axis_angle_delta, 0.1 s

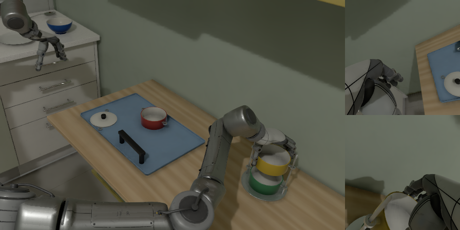R 748 -670 126, 15 -18 -97, 63 -74 23, 104, tips 8 -14 131, 26 112 133, 7 113 134, -12 110 131. L 666 195 271, 0 0 -100, -100 0 0, 104, tips 9 10 133, 25 -112 135, 6 -113 135, -11 -113 131. Base. Camera -154 -698 830, 75 34 -56, 45 -89 7

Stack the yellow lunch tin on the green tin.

right position: 0.0 0.1 -3.7; rotation: 0.69 -0.72 0.10 0.1; gripper: 9.5; thumb: 0.5 3.2 0.6; index: -0.1 -1.6 0.3; middle: 0.0 -1.6 0.1; ring: 0.0 -1.5 0.2
left position: 0.0 0.0 0.0; rotation: -0.03 1.00 0.08 0.1
base: 0.0 0.0 0.0
